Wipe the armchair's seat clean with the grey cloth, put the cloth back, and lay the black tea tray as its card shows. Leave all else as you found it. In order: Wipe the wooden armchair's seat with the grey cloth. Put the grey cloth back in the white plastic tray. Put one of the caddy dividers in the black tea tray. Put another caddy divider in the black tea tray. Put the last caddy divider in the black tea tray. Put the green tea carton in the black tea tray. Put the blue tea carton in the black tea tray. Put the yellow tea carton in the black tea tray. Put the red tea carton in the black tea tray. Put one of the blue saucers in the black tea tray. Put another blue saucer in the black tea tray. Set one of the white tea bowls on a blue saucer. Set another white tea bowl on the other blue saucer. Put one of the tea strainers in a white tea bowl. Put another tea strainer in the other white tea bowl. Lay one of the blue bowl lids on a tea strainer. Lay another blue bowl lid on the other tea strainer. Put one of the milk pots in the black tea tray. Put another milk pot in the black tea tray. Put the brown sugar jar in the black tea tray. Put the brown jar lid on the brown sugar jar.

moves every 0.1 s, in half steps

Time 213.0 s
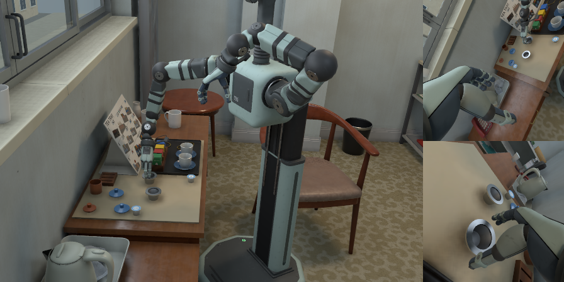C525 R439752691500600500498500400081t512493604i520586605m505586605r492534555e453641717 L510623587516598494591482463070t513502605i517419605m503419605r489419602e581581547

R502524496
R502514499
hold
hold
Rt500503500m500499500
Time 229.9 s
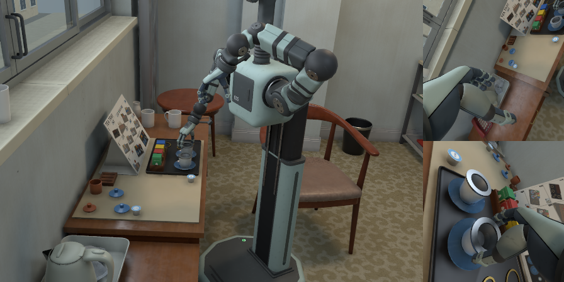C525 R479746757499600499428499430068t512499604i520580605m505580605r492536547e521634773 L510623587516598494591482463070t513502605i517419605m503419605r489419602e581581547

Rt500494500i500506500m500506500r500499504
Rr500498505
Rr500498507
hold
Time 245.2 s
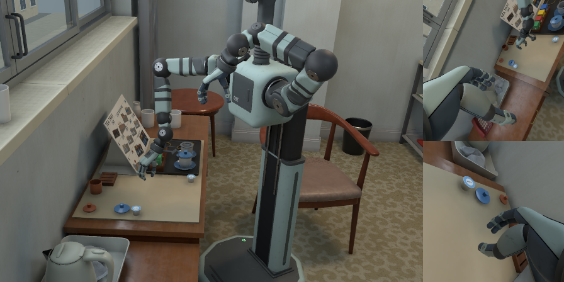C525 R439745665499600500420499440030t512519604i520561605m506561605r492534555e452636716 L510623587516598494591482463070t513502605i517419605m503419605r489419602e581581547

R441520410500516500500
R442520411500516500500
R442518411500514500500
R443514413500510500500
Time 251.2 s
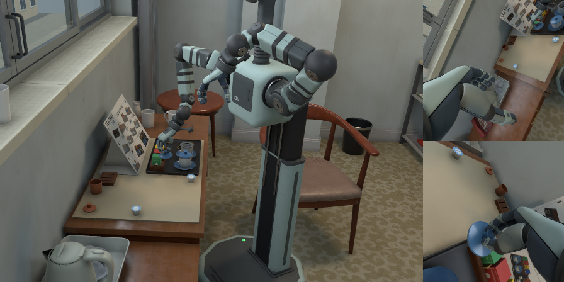C525 R457735712500600499412500452009t512529604i520551605m505550605r491536547e473625753 L509624587517598494591482463070t513502605i517419605m503419605r489419602e581581547

R553488595
R557490601m500495498
R557496599t500508498i499496499
R555500595t500509497i499495499m500494497
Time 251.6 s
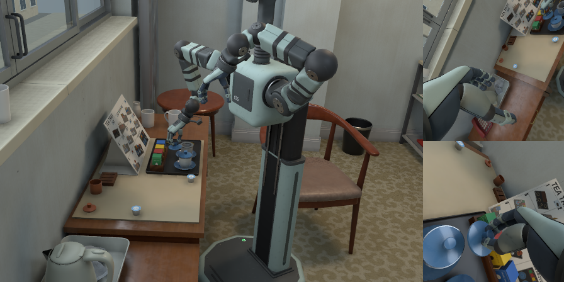C525 R467733732500600499412500452010t512529604i520551605m506550606r491536547e474623754 L510623587516598493591482463070t513502605i517419605m503419605r489419602e581581547

R556506592t500510497
R555512591t500507498i499497499m500495498
R550516579
R537514559
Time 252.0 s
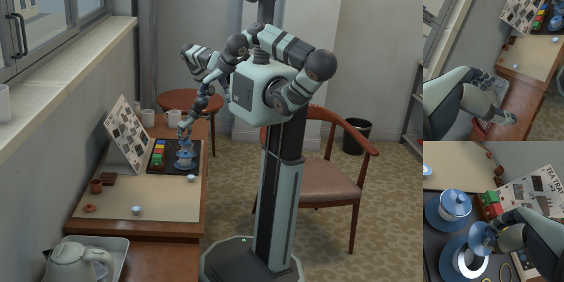C525 R478735751500600499412500452010t512529604i520551605m506550606r491536547e482628760 L510623587516598494591482463070t513502605i517419605m503419605r489419602e581581547

R525510536503500501500
R512506516
hold
hold
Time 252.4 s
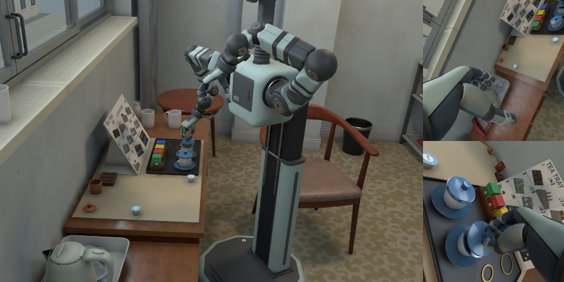C525 R481737756500600500412500452010t512529604i520551605m506550606r491536547e486630763 L510623587516598494591482463070t513502605i517419605m503419605r489419602e580581547

hold
hold
hold
R502498496
hold
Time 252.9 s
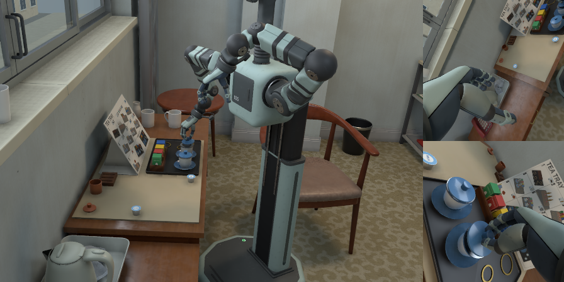C525 R481737756500600500412500452010t512529604i520551605m506550606r491536547e486630763 L510623587516598494591482463070t513502605i517419605m503419605r489419602e580581547

hold
hold
R498504504500498507500
R495510508500498512500
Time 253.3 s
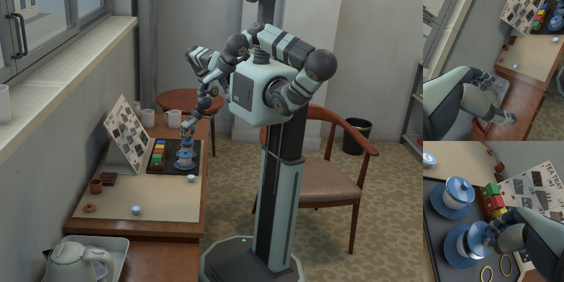C525 R480738756497600500413498451010t512529604i520551605m506550606r491536547e487630763 L509623587516598494591482463070t513502605i517419605m503419605r489419602e580581547

R497520507
R498526501500500504500
R499518498
R502506499
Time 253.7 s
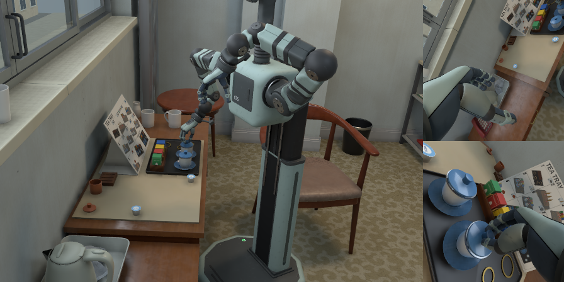C525 R479742757494600500413495451010t512529604i520551605m506550606r491536547e492634766 L510623587516598494591482463070t513502605i517419605m503419605r489419602e580581547

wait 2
Rt500503499i500498500m499498499
Rt500501500i500500501m500499500
Rt500499500i500501500m500501500
hold
Rt500499500i500501499m500501500
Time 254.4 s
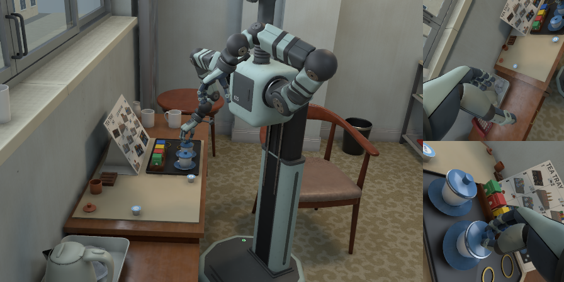C525 R479742756494600500413495451012t512527605i520552605m506551606r491536547e492634766 L510623587516598494591482463070t513502605i517419605m503419605r489419602e580581547

Rt500499500i500502500m500502500
Rt500495500i500506500m500506500
Rt500491499i500509500m500509499r500499504
Rt501493500i500507500r501498505
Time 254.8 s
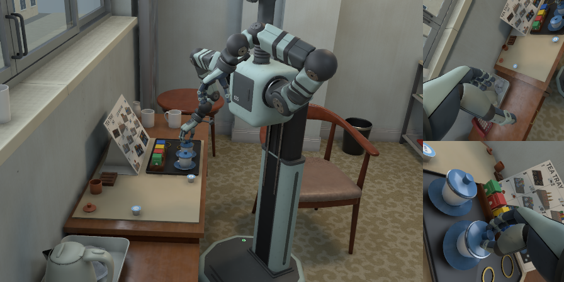C525 R479742757494600500413495451021t512523605i520557605m506556606r491536548e492634766 L510623587516598494591482463070t513502605i517419605m503419605r489419602e580581547

Ri500503500m500504500r501498506
Rr500499505
hold
R502492499r500500502
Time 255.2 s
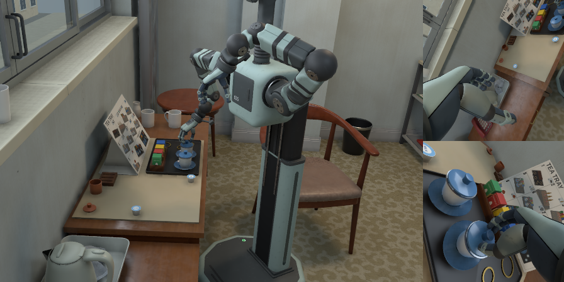C525 R479742757494600500413495451029t513519605i520560605m506560606r491534554e492634766 L510623587516598494591482463070t513502605i517419605m503419605r489419602e580581547

R503478501
R503466501
R502466499
R502474499
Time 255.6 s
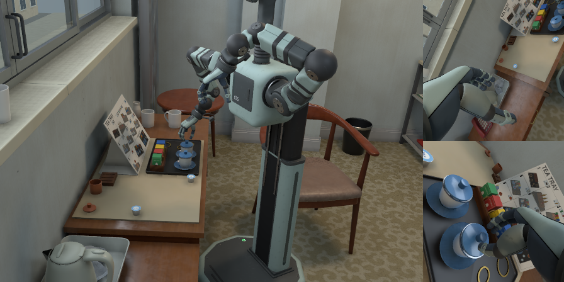C525 R479736757494600500413495451029t513519605i520560605m506560606r492534555e488631764 L510623587516598494591482463070t513502605i517419605m503419605r489419602e580581547

hold
hold
hold
R503496479500494500500t500497500i500503500m500503500
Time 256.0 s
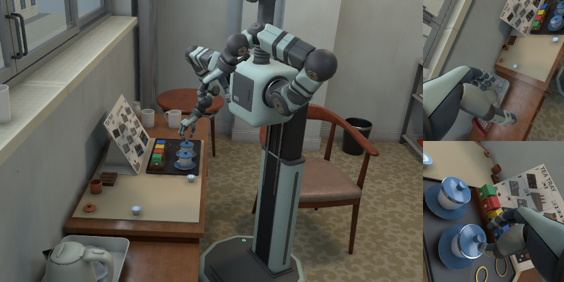C525 R479735757494600500413495451029t513519605i520560605m506560606r492534555e487630763 L510623587516598494591482463070t513502605i517419605m503419605r489419602e580581547

R504494455500490500500t500493500i500506500m500506500
R505494429501482497500t500490500i500510500m500509500
R507496413501474497500t500491500m500508500
R508498405499468498500
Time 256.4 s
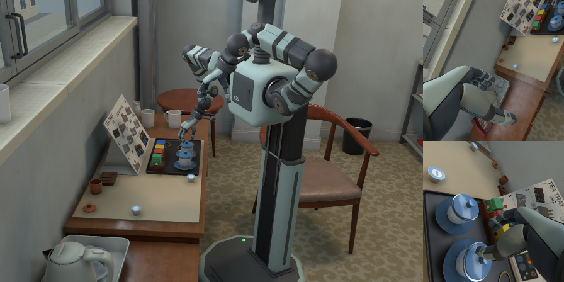C525 R480734743495600500419496441046t513510605i520569605m506568606r492534555e482629761 L510623587516598494591482463070t513502605i517419605m503419605r489419602e580581547

R510500404499466498500i500502500
R510504406501466497500
R510508411501466497500
R511514413501464497500
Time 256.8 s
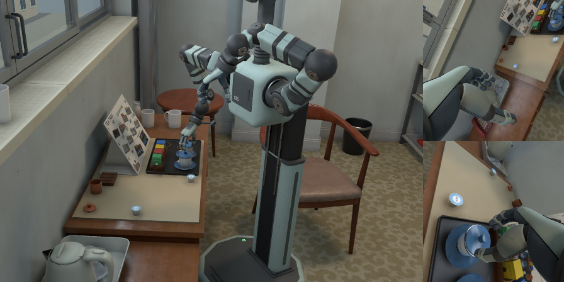C525 R482735726497600500434498425050t513508605i520571605m506571606r492534555e480628759 L510623587516598493591482463070t513502605i517419605m503419605r489419602e581581547

R514520413498464497500
R516528412500466496500
R515536415501466497500e574550538
R516548424501468497500e604580541
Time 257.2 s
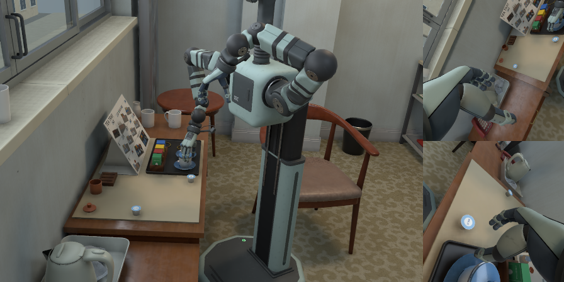C525 R484740708499600500454499411051t513508605i520571605m506571606r492534555e488634764 L509623587516598494591482463070t513502605i517419605m503419605r489419602e581581547

R516556435499472498500e597598522
R513552454499480498500e564588500
R507542474501486497500e536560494
R504524491e516530495
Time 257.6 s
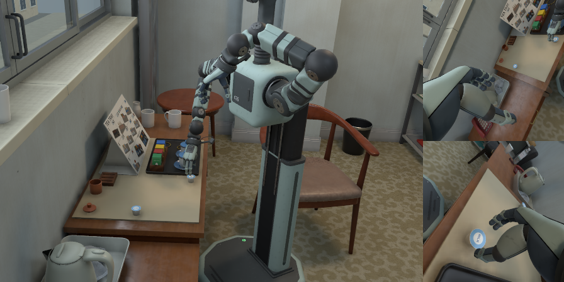C525 R487752696500600500471500404051t513508605i520571605m506571606r492534555e503651766 L510623587516598494591482463070t513502605i517419605m503419605r489419602e581581547

R503508498e503508498
hold
hold
hold
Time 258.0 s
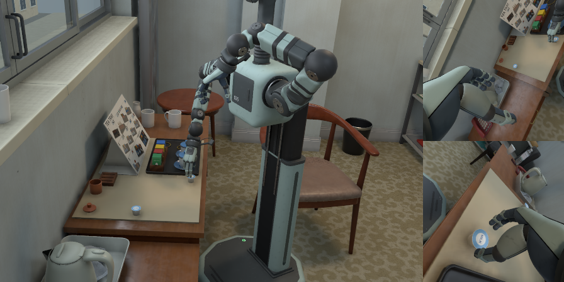C525 R487753696500600500472500404051t513508605i520571605m506571606r492534555e504652766 L510623587516598494591482463070t513502605i517419605m503419605r489419602e581581547

hold
R500514500
R499530498498500501500
R502536499
